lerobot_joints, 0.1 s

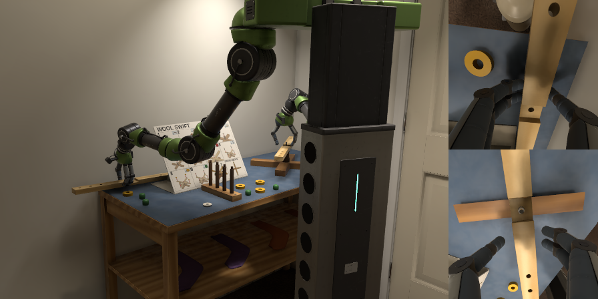R joints 6 33 84 30 -93 128, 686 -238 940, 2 -7 -100, -60 -80 4, 59, tips 0 -39 145, 12 38 147, -12 38 147. L joints 34 31 68 11 -60 166, 625 558 830, 1 -3 -100, 93 36 0, 34, tips 0 45 146, 12 -5 143, -12 -6 144. Torso joints 598. Base. Camera -1122 770 1351, 91 -35 -21, -35 -94 0
{"right_j1.pos": 6.2, "right_j2.pos": 33.0, "right_j3.pos": 84.1, "right_j4.pos": 30.1, "right_j5.pos": -92.5, "right_j6.pos": 127.9, "right_grip.pos": 47, "right_thumb_x.pos": 0.0, "right_thumb_y.pos": -38.8, "right_thumb_z.pos": 144.9, "right_index_x.pos": 11.5, "right_index_y.pos": 38.1, "right_index_z.pos": 147.0, "right_middle_x.pos": -11.5, "right_middle_y.pos": 37.6, "right_middle_z.pos": 146.8, "left_j1.pos": 33.9, "left_j2.pos": 31.0, "left_j3.pos": 68.3, "left_j4.pos": 11.3, "left_j5.pos": -60.5, "left_j6.pos": 165.9, "left_grip.pos": 27, "left_thumb_x.pos": 0.0, "left_thumb_y.pos": 45.0, "left_thumb_z.pos": 145.8, "left_index_x.pos": 11.5, "left_index_y.pos": -5.4, "left_index_z.pos": 143.2, "left_middle_x.pos": -11.5, "left_middle_y.pos": -6.4, "left_middle_z.pos": 144.4, "t1.pos": 598.0, "forward.pos": 0.0, "left.pos": 0.0, "turn_left.pos": 0.0}

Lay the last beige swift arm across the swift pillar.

{"right_j1.pos": 6.2, "right_j2.pos": 32.9, "right_j3.pos": 84.1, "right_j4.pos": 30.1, "right_j5.pos": -92.5, "right_j6.pos": 127.9, "right_grip.pos": 47, "right_thumb_x.pos": 0.0, "right_thumb_y.pos": -39.1, "right_thumb_z.pos": 145.0, "right_index_x.pos": 11.5, "right_index_y.pos": 38.7, "right_index_z.pos": 147.0, "right_middle_x.pos": -11.5, "right_middle_y.pos": 38.0, "right_middle_z.pos": 146.8, "left_j1.pos": 35.1, "left_j2.pos": 31.8, "left_j3.pos": 70.4, "left_j4.pos": 14.0, "left_j5.pos": -64.2, "left_j6.pos": 166.0, "left_grip.pos": 15, "left_thumb_x.pos": 0.0, "left_thumb_y.pos": 14.5, "left_thumb_z.pos": 140.0, "left_index_x.pos": 11.5, "left_index_y.pos": 17.9, "left_index_z.pos": 129.2, "left_middle_x.pos": -11.5, "left_middle_y.pos": 6.2, "left_middle_z.pos": 138.0, "t1.pos": 598.1, "forward.pos": 0.0, "left.pos": 0.0, "turn_left.pos": 0.0}
